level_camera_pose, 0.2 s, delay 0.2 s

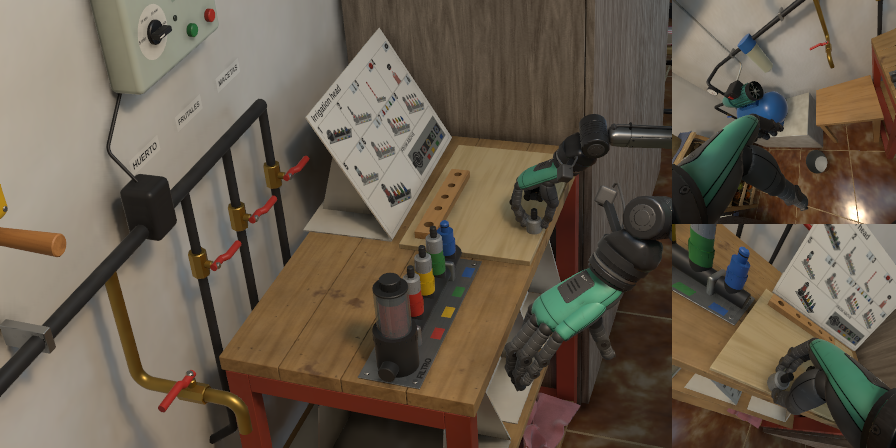R 253 1174 1778, -2 100 0, -88 -2 48, 21, tips 15 28 124, 24 65 125, 7 64 125, -10 40 65, -22 39 59. L 178 895 1040, 0 100 0, 99 0 15, 96, tips 15 12 123, 21 -106 124, 4 -106 125, -13 -107 122, -28 -104 102. Base. Camera 1970, -6 54 84, 99 11 0
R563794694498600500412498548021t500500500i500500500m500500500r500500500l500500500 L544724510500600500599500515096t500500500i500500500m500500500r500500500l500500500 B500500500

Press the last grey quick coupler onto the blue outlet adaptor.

R561789694498600500412498548004t504532487i497482494m499482492r500500496l501501496
